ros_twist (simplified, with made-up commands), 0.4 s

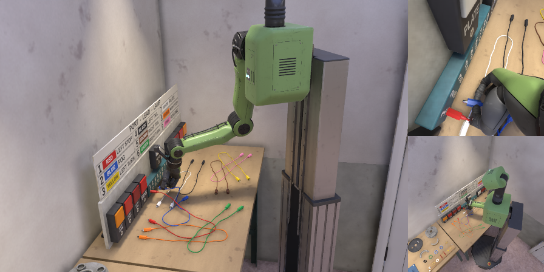R 423 -291 41, 51 29 -81, -41 -75 -53, 1, tips 16 34 107, 21 55 109, 7 45 62, -10 43 56. Base. Camera 553 1116 877, -21 -90 -39, -97 24 -4

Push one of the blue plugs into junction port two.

twist: {linear: {x: 0.000, y: 0.000, z: 0.000}, angular: {x: 0.00, y: 0.00, z: 0.00}}
gripper: {position: 0.000}
thumb: {thumb_x: 0.000, thumb_y: -0.004, thumb_z: 0.001}
index: {index_x: -0.001, index_y: 0.002, index_z: 0.001}
middle: {middle_x: 0.000, middle_y: 0.000, middle_z: 0.000}
ring: {ring_x: 0.000, ring_y: 0.000, ring_z: 0.000}
cmd_vel: {linear: {x: 0.000, y: 0.000}, angular: {z: 0.000}}
